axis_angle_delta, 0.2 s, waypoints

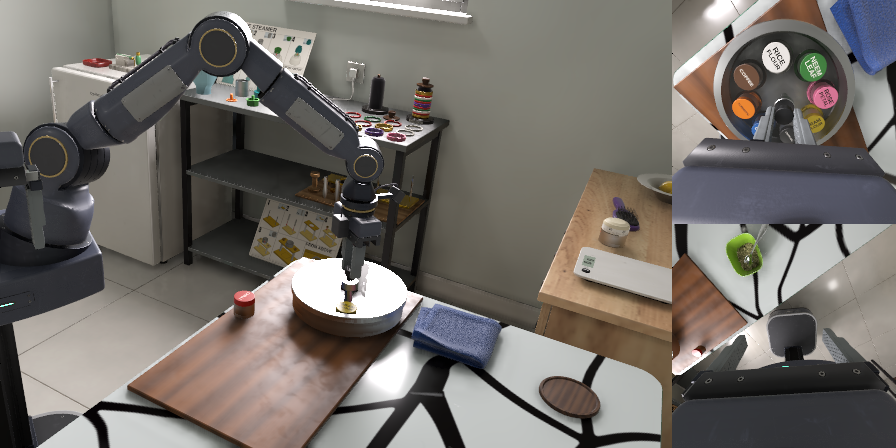R 443 44 328, 0 0 -100, 0 -100 0, 110. L 318 653 99, 0 0 -100, 99 -11 0, 26. Base. Camera 1133 45 655, -75 52 -42, 53 84 9

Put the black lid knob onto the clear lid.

right position: 0.0 0.0 0.0; rotation: 0.60 -0.80 -0.04 0.1
left position: 0.0 0.0 -0.1; rotation: -0.01 0.00 -1.00 11.5; gripper: 1.6
